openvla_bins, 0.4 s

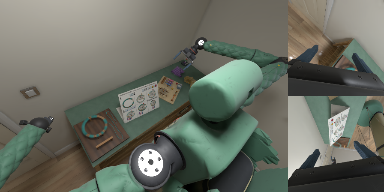R 295 -269 1075, -66 62 43, 65 75 -8, 110. L -639 204 839, -49 25 84, 39 -80 46, 110. Base. Camera 1130, 16 -63 -76

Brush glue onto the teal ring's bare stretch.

109 132 138 45 165 199 255 128 128 128 128 128 128 255 128 128 128
